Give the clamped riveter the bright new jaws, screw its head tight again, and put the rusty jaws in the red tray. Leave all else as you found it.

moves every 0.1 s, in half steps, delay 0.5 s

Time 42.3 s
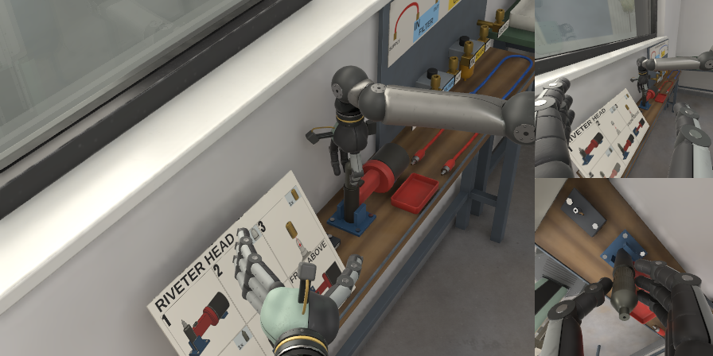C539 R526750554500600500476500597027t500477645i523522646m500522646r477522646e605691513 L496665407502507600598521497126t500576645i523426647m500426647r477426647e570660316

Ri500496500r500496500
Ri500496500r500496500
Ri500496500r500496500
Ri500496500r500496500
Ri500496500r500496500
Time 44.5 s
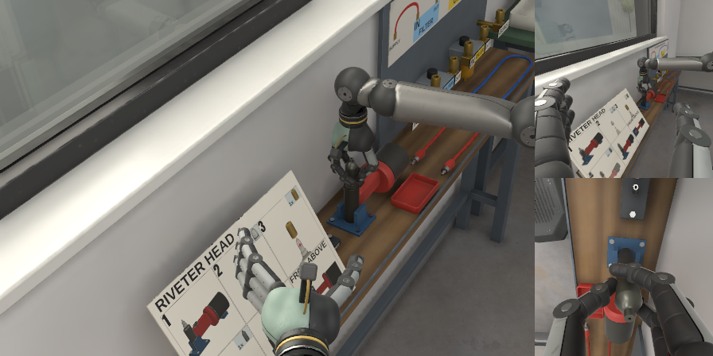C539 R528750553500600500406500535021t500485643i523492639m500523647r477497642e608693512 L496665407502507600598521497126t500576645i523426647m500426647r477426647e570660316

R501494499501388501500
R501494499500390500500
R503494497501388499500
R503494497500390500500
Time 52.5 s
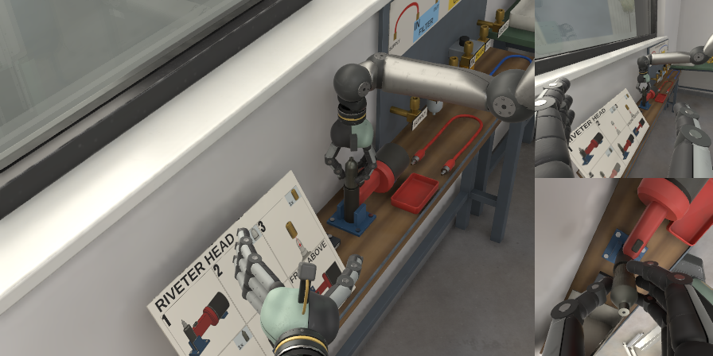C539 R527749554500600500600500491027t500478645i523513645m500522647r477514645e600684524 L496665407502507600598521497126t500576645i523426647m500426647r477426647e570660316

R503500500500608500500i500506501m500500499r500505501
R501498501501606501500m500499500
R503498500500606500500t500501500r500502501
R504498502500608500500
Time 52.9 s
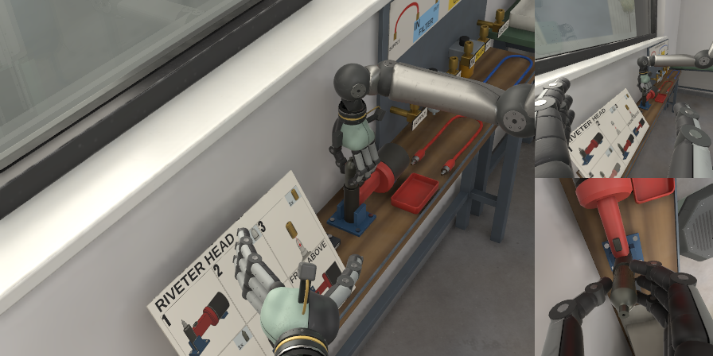C539 R528749554500600500561500421032t500475645i523518645m500525647r477519645e604689517 L496665407502507600598521497126t500576645i523426647m500426647r477426647e570660316

R504500502500608500500
R503500503500606500500
R503498500500608500500
R503498500501608501500
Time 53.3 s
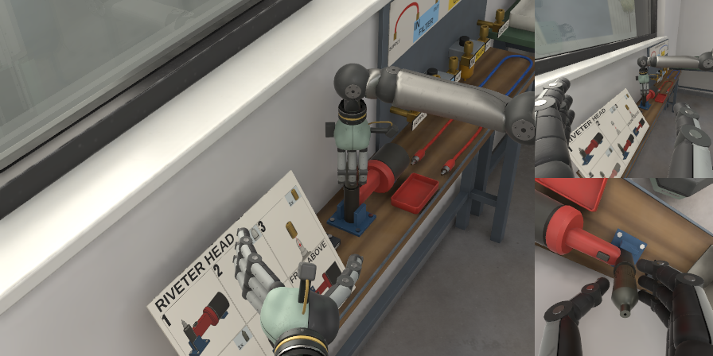C539 R528749554500600500493500400036t500472645i523524646m500526646r477524646e606691514 L496665407502507600598521497126t500576645i523426647m500426647r477426647e570660316

R503500500501608501500
R503498500500608500500
R501498501499608501500
R501500501499606501500
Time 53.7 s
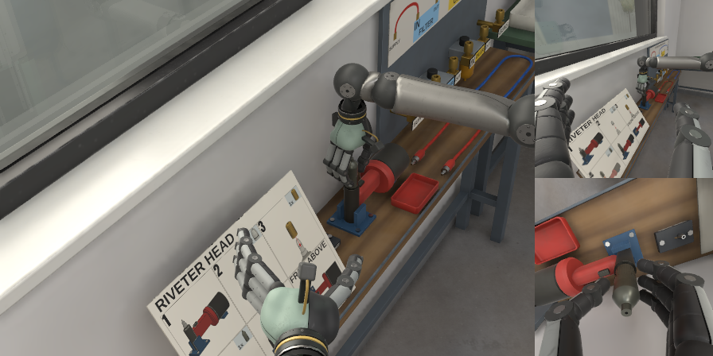C539 R528749554500600500416500446035t500473645i523525646m500526647r477525647e608692513 L496665407502507600598521497126t500576645i523426647m500426647r477426647e570660316

R503500500500608500500m500499500r500499500
R503498500500608500500t500503501i500497501m500495500r500496500e477486505
R503498500500606500500t500504501i500496501m500494500r500495500
R503498500500574500500t500504500i500495500m500494500r500495500
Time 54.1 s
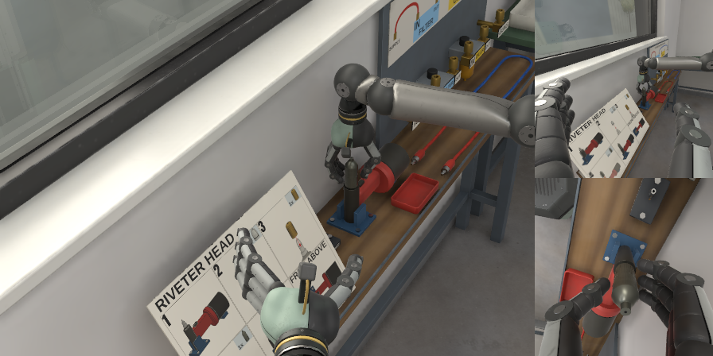C539 R528749554500600500404500526035t500473645i523525646m500526647r477525647e608692513 L496665407502507600598521497126t500576645i523426647m500426647r477426647e570660316

R503498503500532500500t500506500i500494500m500494500r500495500
Rt500502499i500498499m500499499r500499499
R503498500t500512496i500494498m500494498r500495498
R503498500500498500500t500521491i500491496m500489496r500491497
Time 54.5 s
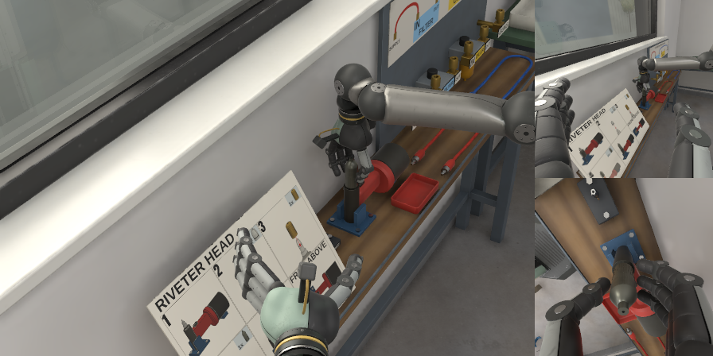C539 R528749554500600500454500589031t500474645i523524647m500523647r477523647e605691514 L496665407502507600598521497126t500576645i523426647m500426647r477426647e570660316

R503498500500466500500t500526488i500488496m500485495r500489496
R503498503500422500500t500523489
R503496506501398501500t500522490i500494498m500481493r500494498
R501496507501392501500t500520492i500497500r500497500
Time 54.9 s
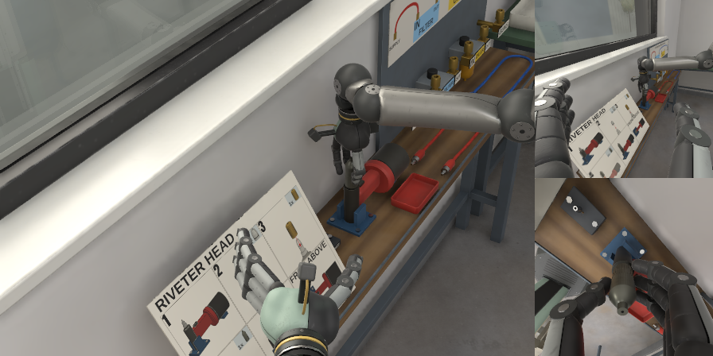C539 R528749554500600500477500597025t500477645i523519647m500520647r477519646e603689514 L496665407502507600598521497126t500576645i523426647m500426647r477426647e570660316

R500496506500390500500t500519492i500499500r500499501
R498496504500390500500t500518493i500501501m500481494r500501501
R500496503500390500500t500516494m500485496r500502501
R501496501500390500500t500513495i500503501m500486496r500503501
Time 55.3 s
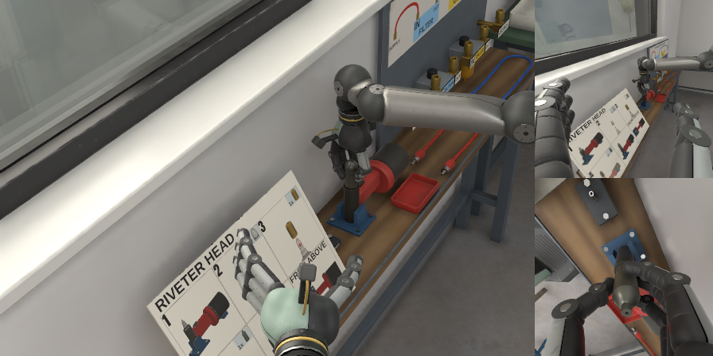C539 R528749554500600500443500582022t500482643i523508643m500522647r477508642e605690514 L496665407502507600598521497126t500576645i523426647m500426647r477426647e570660316

R500498500500390500500t500511496i500503501m500487496r500504501
R500498500500390500500t500508497i500504501m500488496r500504501
R501498499500390500500t500506498i500504501m500489497r500504501
R501498499500392500500i500503501m500486496
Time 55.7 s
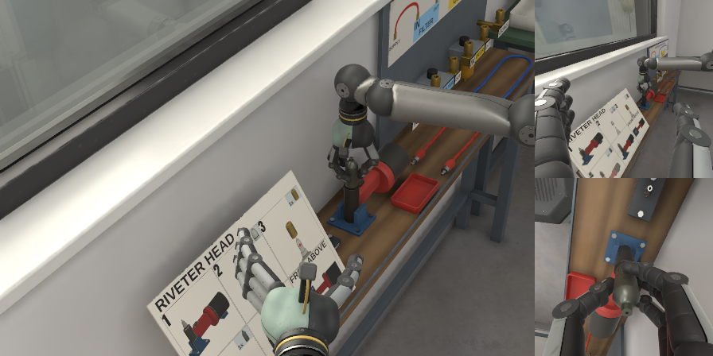C539 R528749554500600501401500514022t500482644i523507643m500522647r477507643e608692513 L496665407502507600598521497126t500576645i523426647m500426647r477426647e570660316

R504498499499394499500t500508497r500501501
R504498499499394499500t500511496i500499500m500486496r500499500
R504498499500392500500
R506498500500392500500t500512496m500486496r500498500
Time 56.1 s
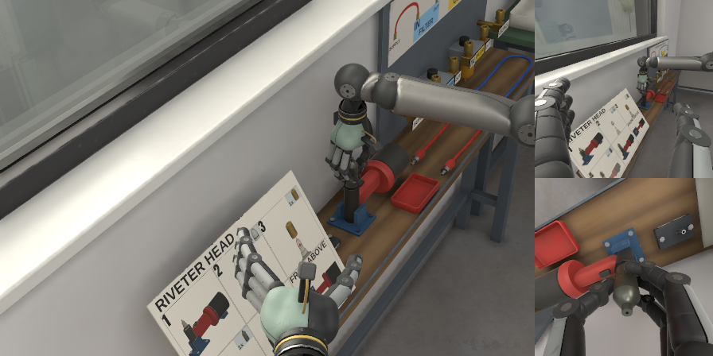C539 R528749555500600501424500435023t500482644i523510644m500522647r477511644e608692513 L496665407502507600598521497126t500576645i523426647m500426647r477426647e570660316

R507498499500394500500
R507498499501394499500e489488515
R507498502501392499500t500511496m500488496r500501500
R507498502500392500500t500510496i500501500m500490497
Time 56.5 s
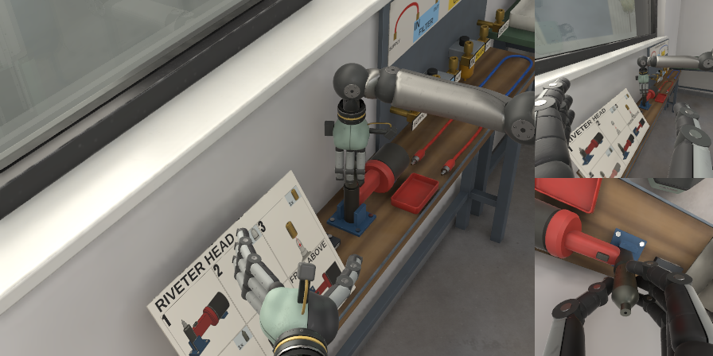C539 R527749554500600500485500401023t500480645i523512645m500521647r477513645e606691514 L495665407502507600598521497126t500576645i523426647m500426647r477426647e570660316

R507498502500394500500t500509497i500501501r500502500
R506498503501396499500t500508497
R506498503499424499500t500504499m500496499r500500501e488482525
R506498503499464499500t500501500i500499499m500501500r500499500
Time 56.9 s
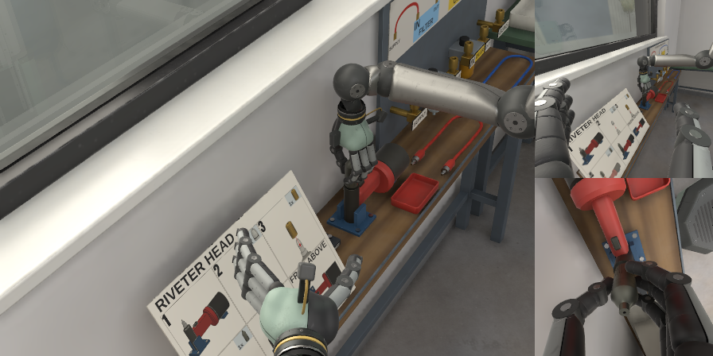C539 R527749554500600501570501429023t500480645i523511644m500521647r477511645e604689517 L495665407502507600598521497126t500576645i523426647m500426647r477426647e570660316

R506498503500522500500t500499500i500500499r500499500
R506498503500576500500m500501500r500501500
R506498503500602500500t500499500i500502500m500501500
R506500503500610500500t500499499i500503500m500502500r500503500
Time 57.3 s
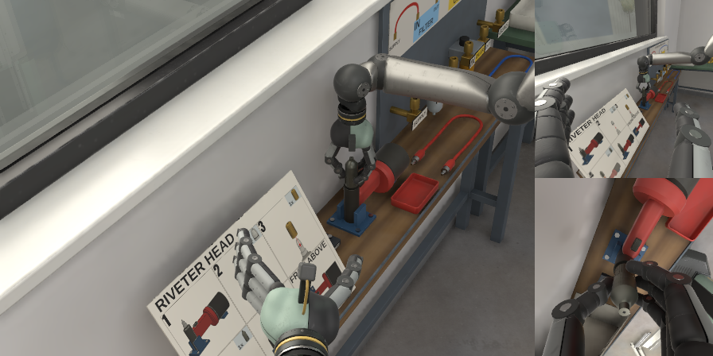C539 R527749554500600501600500500023t500480645i523512645m500521647r477512645e601685523 L496665407502507600598521497126t500576645i523426647m500426647r477426647e570660316

R504500502500608500500t500495499i500508501m500505500r500507500
R503498500500608500500t500494499i500510502r500510501
R501498499501610501500t500496499i500509501m500502499r500509501
R503498500501608501500t500499500i500507501r500507501
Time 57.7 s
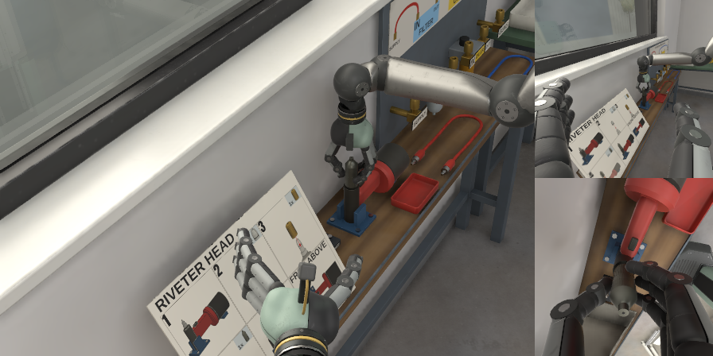C539 R527749554500600500596500472027t500477646i523512644m500522647r477512645e601686521 L496665407502507600598521497126t500576645i523426647m500426647r477426647e570660316

R503498503499608501500
R503500500499606501500
R503500500500606500500
R501498501500606500500
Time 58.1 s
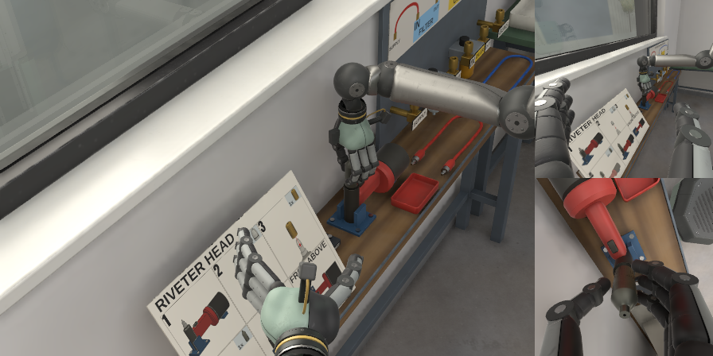C539 R528749554500600500552500415034t500474645i523518645m500526647r477518645e604689516 L496665407502507600598521496126t500576645i523426647m500426647r477426647e570660316

R503498503500608500500
R504498502500608500500
R503498500500608500500
R503500500500606500500
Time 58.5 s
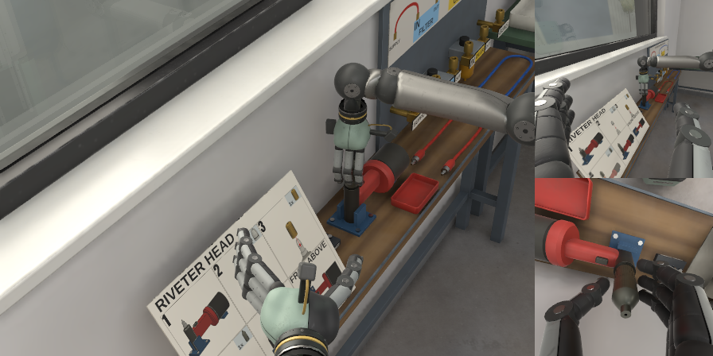C539 R528749554500600500463500407035t500473645i523525646m500526646r477525646e607691514 L496665407502507600598521497126t500576645i523426647m500426647r477426647e570660316

R503500500500608500500
R503498500500608500500
R503498500500608500500
R504498502500608500500
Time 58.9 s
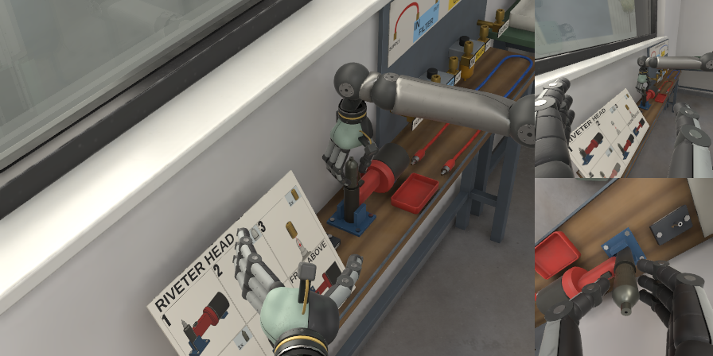C539 R528749554500600500406500465035t500473645i523525646m500526646r477525646e608692513 L496665407502507600598521497126t500576645i523426647m500426647r477426647e570660316

R501498501500608500500t500504500i500497500m500496500r500496500
R501498501500606500500t500505500i500496500m500495500
R503498500500574500500r500496500e479488503
R503500500500530500500t500505500i500496500m500495500r500496500
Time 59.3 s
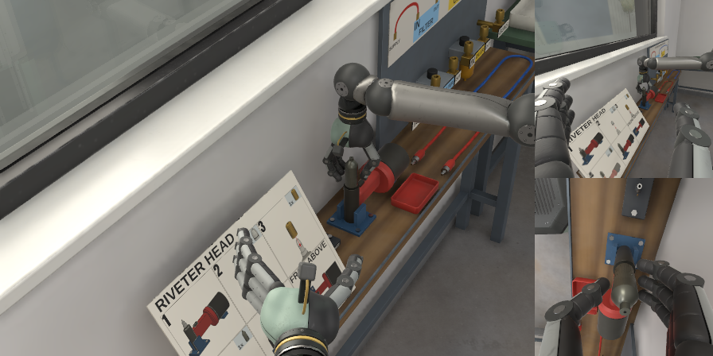C539 R528749554500600500411500545035t500473645i523525646m500526646r477525646e607692513 L496665407502507600598521497126t500576645i523426647m500426647r477426647e570660316

Rt500499500i500496500m500495500r500496500
Rt500499500i500496500r500496500
Rt500507498i500499499m500497499r500498499
R503498500500466500500t500518494i500495498m500493497r500494498
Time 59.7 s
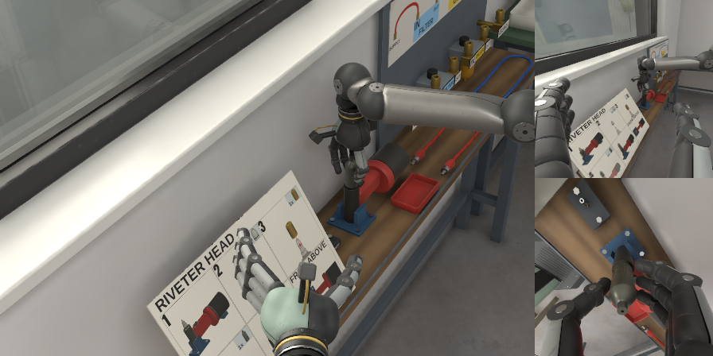C539 R528749554500600500470500596029t500476645i523522646m500522646r477522646e604690514 L496665407502507600598521497126t500576645i523426647m500426647r477426647e570660316

R503498500500422500500t500526489i500490497m500488496r500490496
R503498503501398501500t500525489i500490497m500486495r500490497
R501496504501392501500t500523489i500492497m500482494r500492497
R498496504500392500500t500521491i500496499m500481494r500496499
R498496504500390500500m500479494
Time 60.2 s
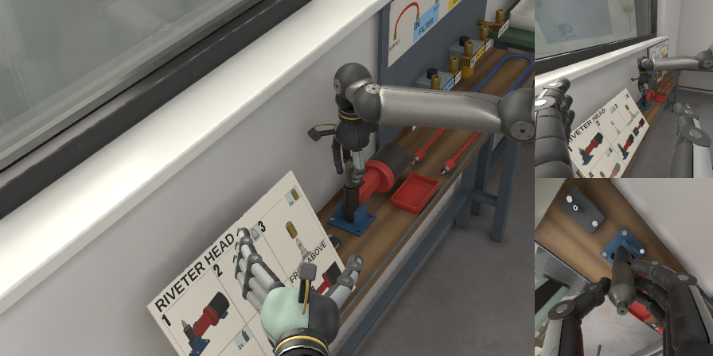C539 R528749554500600500477500597026t500476645i523518646m500519647r477517646e603689514 L496665407502507600598521497126t500576645i523426647m500426647r477426647e570660316

R499496501499390501500t500518493i500500501m500480494r500501501
R499496501499392501500t500516493i500501500m500482494r500502501
R499498499500390500500t500514495i500502501m500485496r500503502
R500498497500392500500t500512496i500503501m500486496r500503501
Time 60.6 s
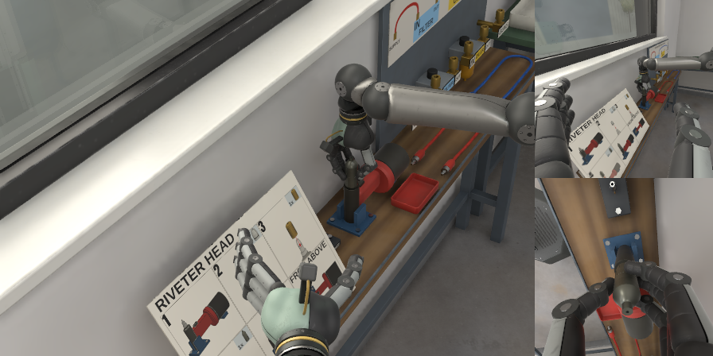C539 R528749554500600501420500560022t500482643i523509643m500522647r477507643e607691514 L496665407502507600598521497126t500576645i523426647m500426647r477426647e570660316

R501498499500392500500t500510496m500487496r500503501
R503498497500390500500t500508497i500503501m500488497r500503501
R504498496500390500500r500503501
R504498496500390497500t500508497m500486496
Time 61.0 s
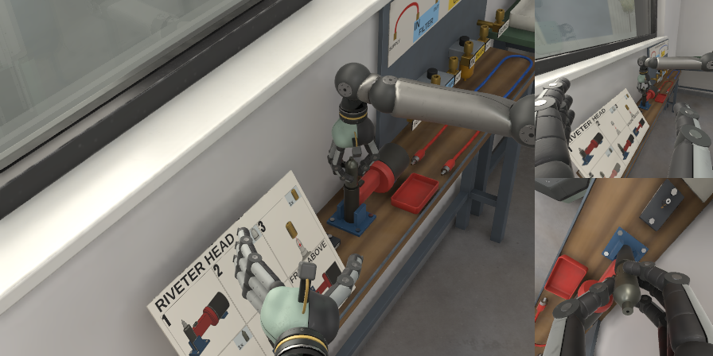C539 R528749555500600500402500482022t500483644i523508643m500522647r477507643e608692513 L496665407502507600598521496126t500576645i523426647m500426647r477426647e570660316

R506498497500392497500
R507498499500390500500t500510496e490492509
R507498499500392500500
R508498500501392499500t500512496i500499500m500486496r500498500
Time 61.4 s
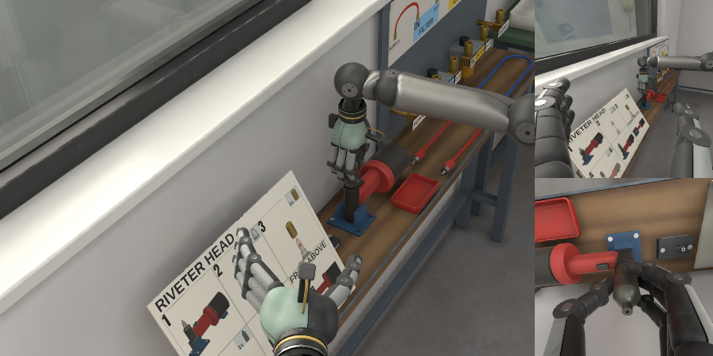C539 R527748555499600501446500416023t500482644i523511644m500523647r477510644e608692514 L495665407502507600598521497126t500576645i523426647m500426647r477426647e570660316

R507498502500392500500t500514495
R507500502499392499500r500498499
R508498503501390499500t500513496m500487496e483480526
R508498503501392499500t500511497m500488497r500501500e486480529
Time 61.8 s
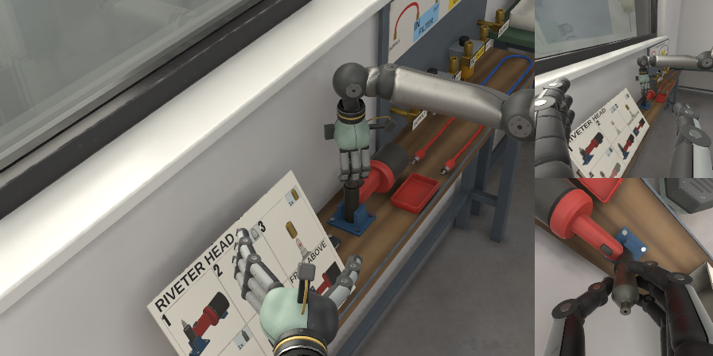C539 R527748554499600500526501403023t500480645i523512645m500521647r477512645e605690515 L495665407502507600598521497126t500576645i523426647m500426647r477426647e570660316

R507498505500422500500t500505499m500495499r500501501e488482525
R507498505499464499500t500500499m500501500
R507498505500520500500t500500499i500501500
R505500506500574500500t500500499i500502500m500501500r500501500
